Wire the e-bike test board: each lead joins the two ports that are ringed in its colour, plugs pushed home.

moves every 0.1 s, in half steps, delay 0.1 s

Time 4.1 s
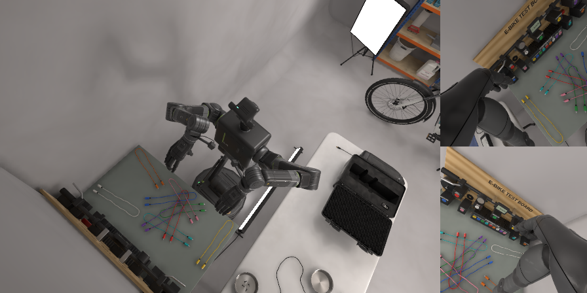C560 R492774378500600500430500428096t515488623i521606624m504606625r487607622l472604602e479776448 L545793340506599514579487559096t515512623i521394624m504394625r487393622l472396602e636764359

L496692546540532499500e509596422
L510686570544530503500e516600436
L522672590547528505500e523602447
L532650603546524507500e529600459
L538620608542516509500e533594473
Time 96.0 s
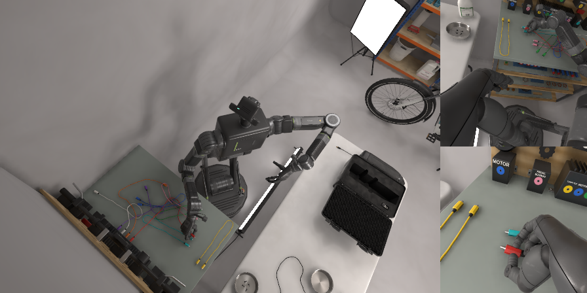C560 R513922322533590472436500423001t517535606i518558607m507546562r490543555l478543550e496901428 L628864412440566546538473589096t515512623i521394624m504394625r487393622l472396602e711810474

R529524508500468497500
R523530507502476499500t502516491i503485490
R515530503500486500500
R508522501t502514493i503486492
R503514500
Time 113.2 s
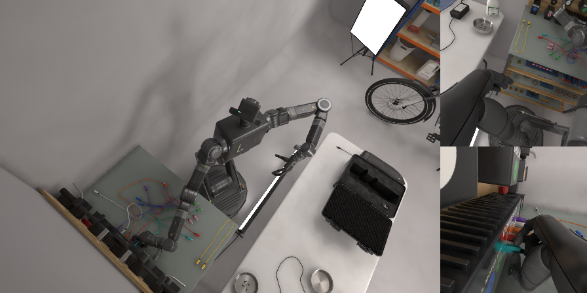C560 R430919309435574481434458563002t513538605i517566610m506545562r490543556l478542551e503884376 L636864424432566531517473595096t515512623i521394624m504394625r487393622l472396602e703810503

R522482523t503492501i500501498m500499506r500498506l500499503
R528478531i501498499m500501507r500499504l500499504
R530478537t503498500i501496499m500500506l500499503
R528480536m500500505r500500502l501498504
R517486523i500498500m500499504
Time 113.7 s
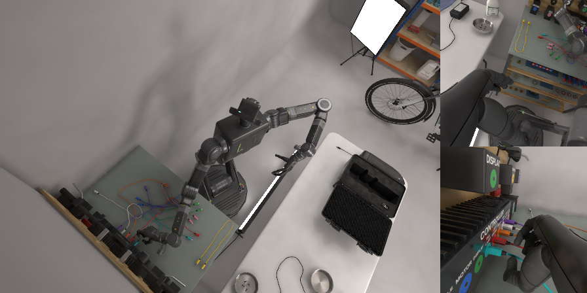C560 R436915316435574481434458563010t517530606i518566608m506544571r490541561l478540555e504891384 L636864424432566531518473595096t515512623i521394624m504394625r487393622l472396602e704810503

Rl501500504
Rr500500502l501500502
hold
Rr500500502
hold
R504494503
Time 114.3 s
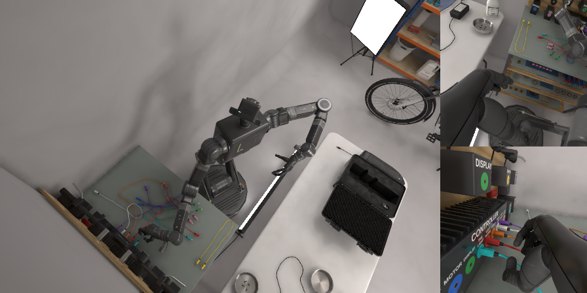C560 R438914317435574481434458563009t517530606i518565608m506543574r490541564l479539559e504893387 L636864424432566531518473595096t515512623i521394624m504394625r487393622l472396602e704810503

R516484510r500499501
R529472520500496500500
R549464524496484497500e502526552
R563462526496472495500
R571470524496460491500
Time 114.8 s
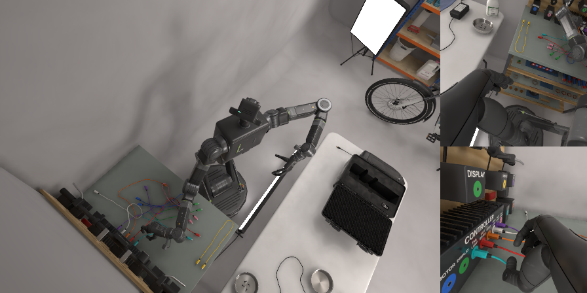C560 R443910320436574478431459560009t517530606i518565608m506543574r490540566l479539559e505896393 L636864424432566531518473595096t515512623i521394624m504394625r487393622l472396602e704810503

R571478520497452488500
R571484515497446488500
R571488511497442488500e485510591
R572494508498438486500e477502588
R572498504500438485500e472496582
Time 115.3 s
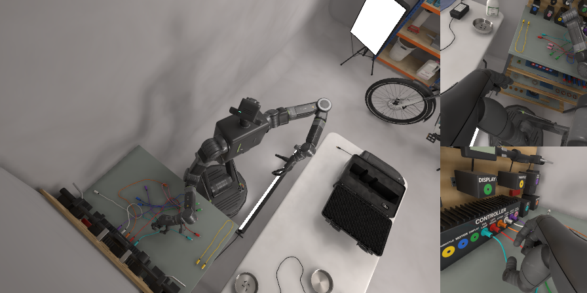C560 R462905324459578453409468527009t517530606i518565608m506543574r490540566l479539559e505902415 L636864424432566531518473595096t515512623i521394624m504394625r487393622l472396602e704810503

R570502503501438484500e468488573
R569504501504438485500e460480565
R566508500504438485500e452474558
R565512498507438486500e442468547
R563516497509438487500e435460537
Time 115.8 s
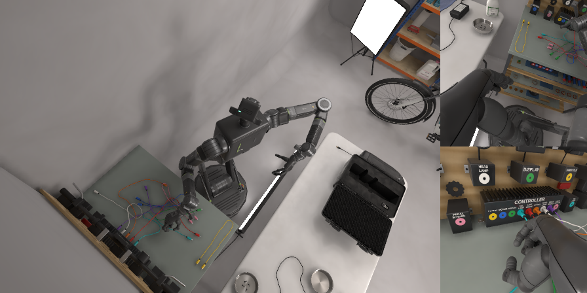C560 R481906325499582443405481474009t517530606i518565608m506543574r490540566l479539559e496899433 L636864425432566531518474595096t515512623i521394624m504394625r487393622l472396602e704810503

R560518496509440487500e431452523
R553522495510444489500
R548526495511446490500
R541532494510450493500
R532534494508456494500
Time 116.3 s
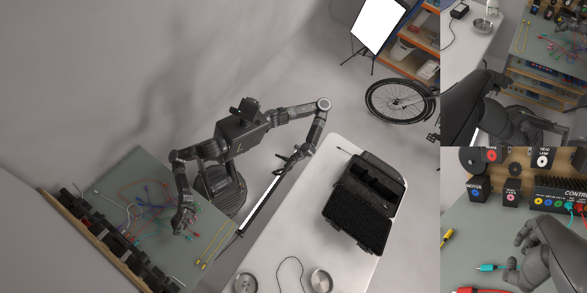C560 R498911325534584459429494429009t517530606i518565608m506543574r490540566l479539559e480887438 L636864425432566531518474595096t515512623i521394624m504394625r487393622l472396602e704810503

R520534495507472497500
R512528497504486498500
R507516497
R504506498
hold
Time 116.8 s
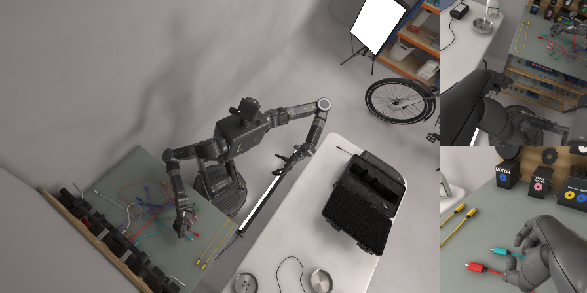C560 R503918325544585472447499415009t517530606i518565608m506543574r490540566l479539559e472882436 L636864425432566531518473595096t515512623i521394624m504394625r487393622l472396602e704810503

hold
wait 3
R500498496
hold
hold
hold
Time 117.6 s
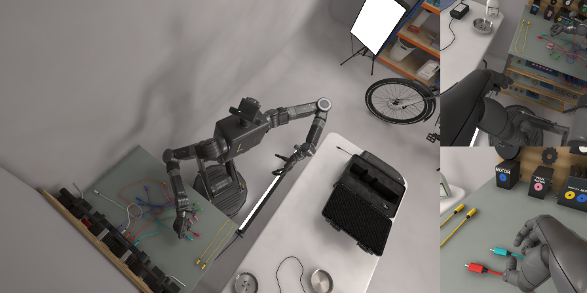C560 R503918325544585471447499415009t517530606i518565608m506543574r490540566l479539559e473882435 L636864425432566531518473595096t515512623i521394624m504394625r487393622l472396602e704810503

R507508490500496500500
R512516479502492499500
R518528472502488499500e488492464
R518534472502484499500e484488461
R512536479500486500500
R505532487500492500500
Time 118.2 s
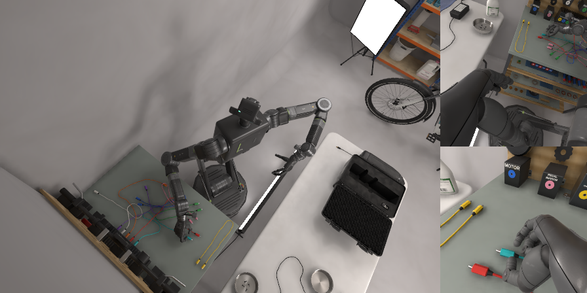C560 R506924321547585476454500411009t517530606i518565608m506543574r490540566l479539559e470880429 L636864424432566531518473595096t515512623i521394624m504394625r487393622l472396602e704810503

R503524496501496502500
R502516499
R502508499500500500500
R502502499
hold
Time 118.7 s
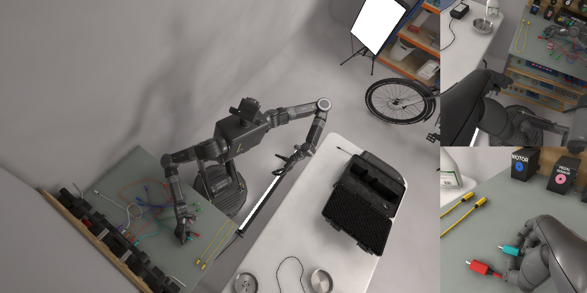C560 R507929319548585478458500409009t517530606i518565608m506543574r490540566l479539559e471881427 L636864425432566531518473595096t515512623i521394624m504394625r487393622l472396602e704810503

hold
hold
Rt500505500i500495500
hold
Ri501495500
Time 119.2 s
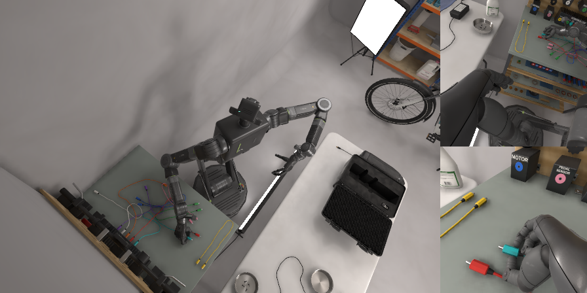C560 R507929319548585478457500410006t517532607i518562608m506543574r490540566l479539559e471881427 L636864425432566531518473595096t515512623i521394624m504394625r487393622l472396602e704810503

Ri501495500
Rt500502498i501494497
Rt502516490i503483489m500500498r500500498l500501498
Rt504528480i506474479m500500497r500500497l500500497
Rt505530478i507473477m500500497
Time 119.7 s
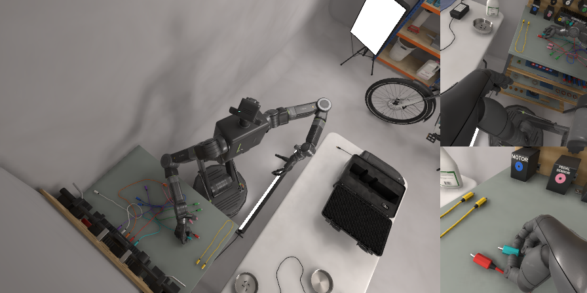C560 R507929319548585478457501410001t518534606i519558607m506543573r490540565l479539558e471881427 L636864425432566531518473595096t515512623i521394624m504394625r487393622l472396602e704810503

Rm500500497r500500497l501500498
Rt505529478i507472477m500500497r500500497l501501498
Ri507471476m500500497l501501498
Rt505529477m500500497r500500497l500500498
hold
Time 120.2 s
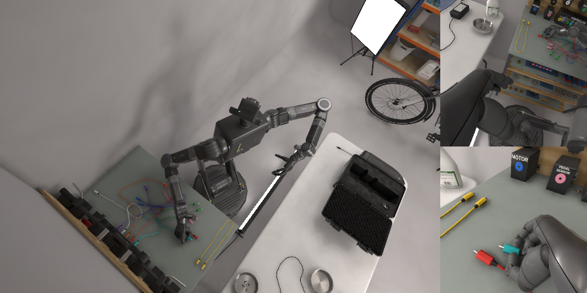C560 R507929319548585478457500410000t518536606i518559608m506544568r491540560l479540555e471881427 L636864425432566531518473595096t515512623i521394624m504394625r487393622l472396602e704810503

R501496497m500500497r500501497l500500498
R499480498
R493462499500502500500
R478444501500508500500m500501498r499501499l500501499
R460436505503516501500
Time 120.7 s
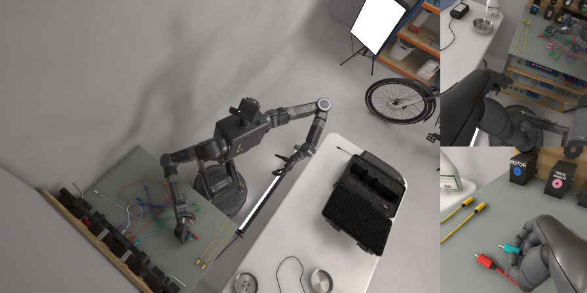C560 R505925319548585477456500410000t518537605i518559608m506544565r491541557l479540552e470880427 L636864424432566531518473595096t515512623i521394624m504394625r487393622l472396602e704810503

R440438508501530502500
R423446514500542500500m500501499r500501499l500501499
R407456519500550500500e516514534
R400462522500554500500e516512530
R396470524500552500500
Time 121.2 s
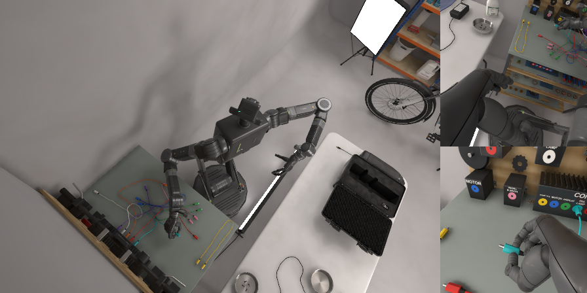C560 R486910322538585464430501429000t518537605i518559608m506545563r490542556l478542551e470880434 L636864425432566531518473595096t515512623i521394624m504394625r487393622l472396602e704810503

R397478526500550500500
R396482529501550502500
R396486533501548502500
R397488535501546502500e509506509
R398492537501546502500e505504506
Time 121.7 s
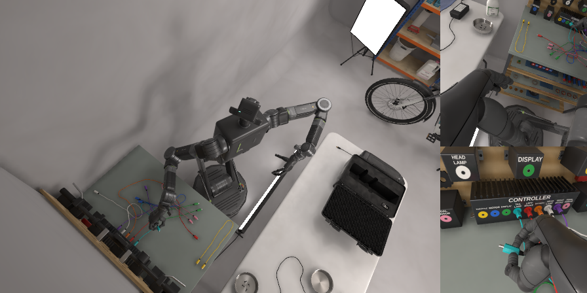C560 R458905329519585451406501465000t518537605i518559608m506545563r490542556l478542551e475883438 L636864425432566531518473595096t515512623i521394624m504394625r487393622l472396602e704810503

R399492538501546502500e503504501
R400496540500544500500e504504498
R399498543500544500500e502504495
R401500544501544502500e500502491
R401502544501544502500e499502487
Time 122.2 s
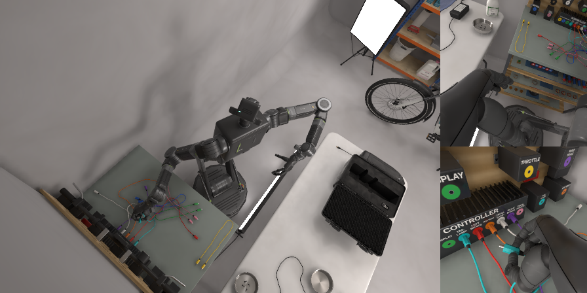C560 R431905340499585447400501504000t518537605i518559608m506545563r490542556l478542551e475884439 L636864425432566531518473595096t515512623i521394624m504394625r487393622l472396602e704810503

R402504546501542502500e497498484
R402508546501542502500e493498481
R404512545501542502500e492496477
R404518545501542502500e489496472
R404522540501540502500e487492467
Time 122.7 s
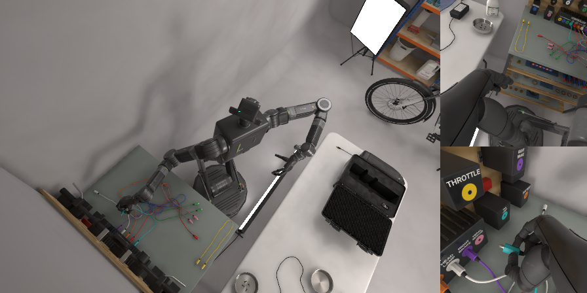C560 R405907352479585452409500541000t518537605i518559608m506545563r490542556l478542551e474883434 L636864425432566531518473595096t515512623i521394624m504394625r487393622l472396602e704810503

R411530531501534502500e484488461
R418534518499526503500
R434534504499516503500
R448532493500508500500
R464526484
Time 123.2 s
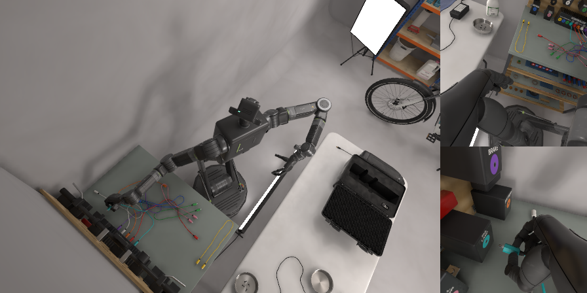C560 R383916358468585458421500561000t518537605i518559608m506545563r490542556l478542551e470880424 L636864424432566531517473595096t515512623i521394624m504394625r487393622l472396602e704810503

R476520482
hold
R500500496
hold
hold
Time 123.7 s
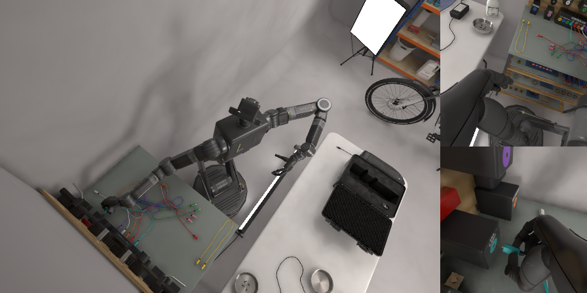C560 R378920355468585458421500561000t518537605i518559608m506545563r490542556l478542551e469878417 L636864424432566531517473595096t515512623i521394624m504394625r487393622l472396602e704810503

R502498499
R501498497502500499500
R501500493504500498500
R500500491505500497500
R498498492
R497498495
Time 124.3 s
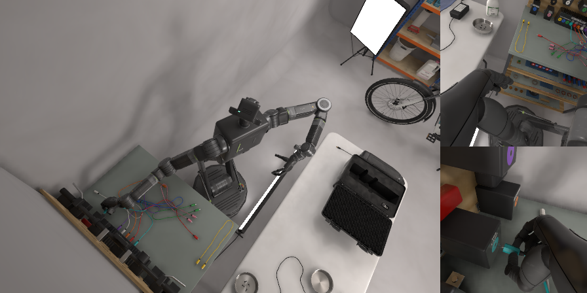C560 R378920354469586460421500561000t518537605i518559608m506545563r490542556l478542551e468877415 L636864424432566531517473595096t515512623i521394624m504394625r487393622l472396602e704810503

R498496492
R498496492
R497496495
R497496495
R497496495
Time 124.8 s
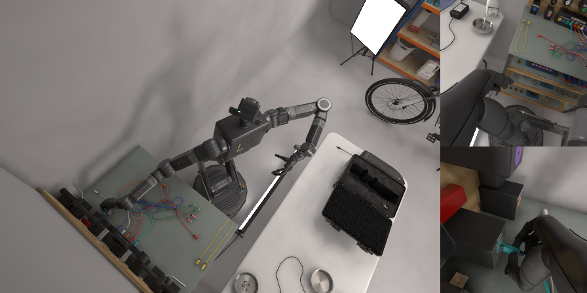C560 R377921353469587461421500561000t518537606i518559608m506545563r490542556l478542551e467876413 L636864424432566531518473595096t515512623i521394624m504394625r487393622l472396602e704810503

R499496494
hold
hold
R499492494495502504500
R500490491491504509500
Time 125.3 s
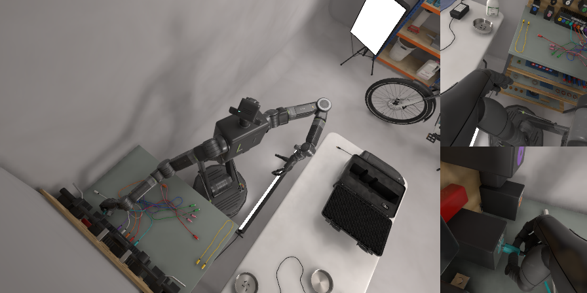C560 R377921352469587461421499561000t518537605i518559608m506545563r490542556l478542551e467875412 L636864425432566531518473595096t515512623i521394624m504394625r487393622l472396602e704810503

R499490487491508509500
R496488482494508505500
R494486478497508504500
R493486477
R494486478499502503500
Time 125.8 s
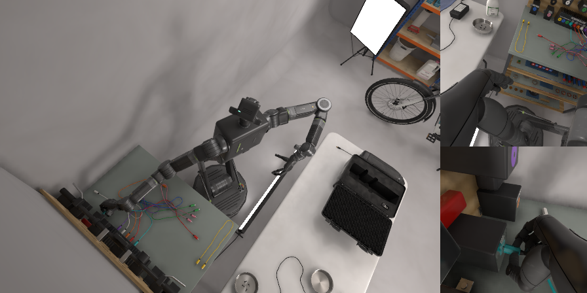C560 R376920351463584459425499566000t516537605i518560608m506545563r490542556l478542551e468876410 L636864425432566531518474595096t515512623i521394624m504394625r487393622l472396602e704810503

R495486480499502503500i508469474r500501500
R495486480
R496486478
hold
hold
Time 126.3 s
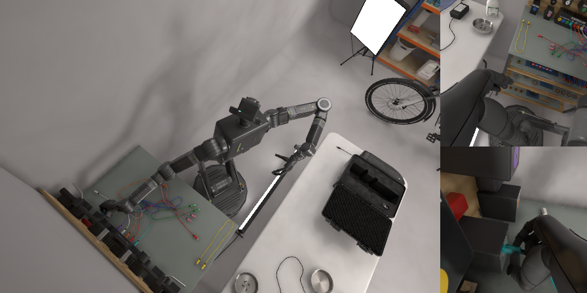C560 R376920350462584461427499569000t515538605i518561608m506545563r490543556l478542551e468875408 L636864425432566531518474595096t515512623i521394624m504394625r487393622l472396602e704810503

hold
R500490491t507524482i507470478m500499501l500500501
R502494499t505513492i504481489m500499505r500498504l501498502
R504496503498498501500t503497500i501497498m500497508r500496506l500499504
R504498500t502491502i499504500m500500507r500498505l500498505
R504498500t502490502m500500506r500500503
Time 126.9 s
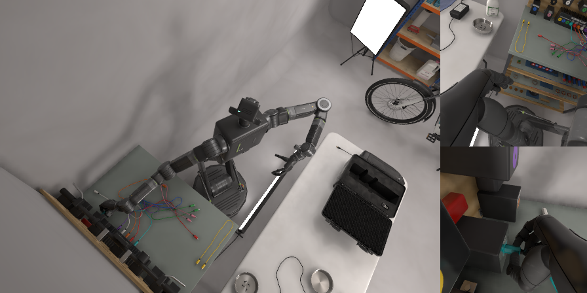C560 R376920351461583460427499568000t516537605i518561608m506544567r490541559l479540553e468876409 L636864424432566531517473595096t515512623i521394624m504394625r487393622l472396602e703810503

R507496501t501491502i499504500m500501505r500500503l500500502
R511492508t500497500i500502500m500500502r500500503l501500502
R515488517t500501500m500500502r500500504
R519482526i500499500l500500502e503510539
R521476532t500501500l500500502
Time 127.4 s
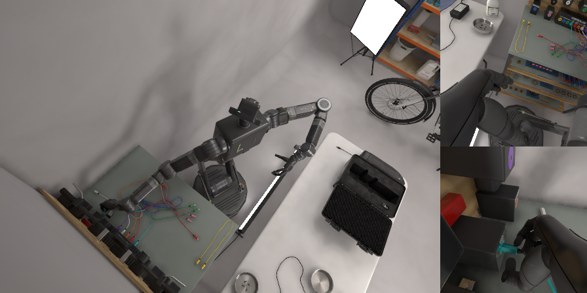C560 R377919352462583459426499568012t518528607i517566608m506544574r490540565l479539558e469878412 L636864424432566531517473595096t515512623i521394624m504394625r487393622l472396602e703810503

R524474533
R524476533i500499500
R516484521
hold
hold
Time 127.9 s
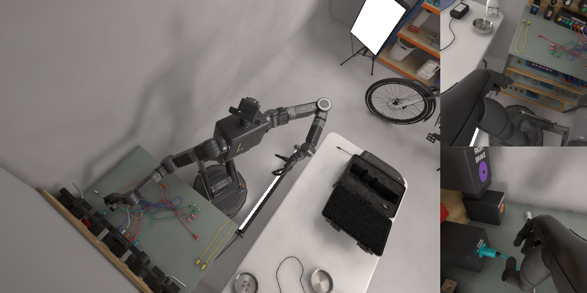C560 R382914360461583459427499568010t518529607i517565608m506543575r490540566l479539560e471881422 L636864425432566531518473595096t515512623i521394624m504394625r487393622l472396602e704810503

hold
R519484507
R540470514500498500500
R566464518500490500500e519518555
R583468512499480498500e524518566
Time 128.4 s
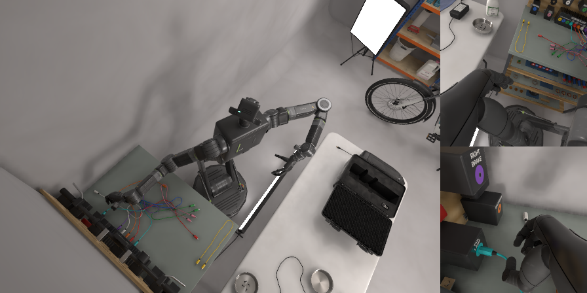C560 R385912362462583459426499567010t518529607i517565608m506543575r490540566l479539560e472882426 L636864424432566531518473595096t515512623i521394624m504394625r487393622l472396602e704810503

R596474506499468498500e529516577
R602478501498458496500
R607484497500452496500
R607488492500450496500
R606492490500450496500e524492570
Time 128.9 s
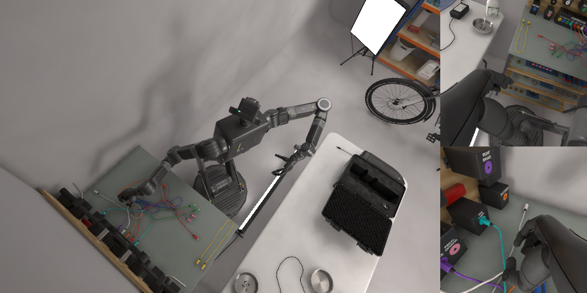C560 R409905363476583450410501544010t518529607i517565608m506543575r490540566l479539560e479886444 L636864425432566531518473595096t515512623i521394624m504394625r487393622l472396602e704810503

R607494488499450494500e518486567
R606496486499448494500e514482562
R605500484499448494500e512480554
R605502484500446496500
R605502484502446495500
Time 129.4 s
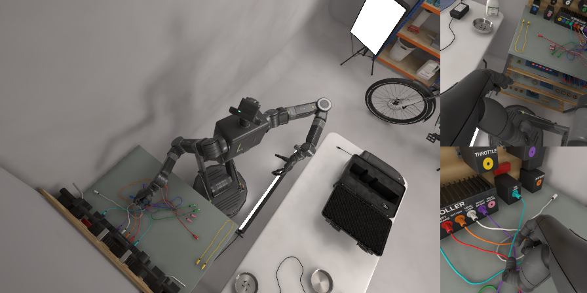C560 R437904360503584445400505502010t518529607i517565608m506543575r490540566l479539560e484883459 L636864425432566531518473595096t515512623i521394624m504394625r487393622l472396602e704810503

R605504484502446495500
R604506482502446495500
R605510480502444495500
R603512479505442496500e468464508
R603516479505442496500
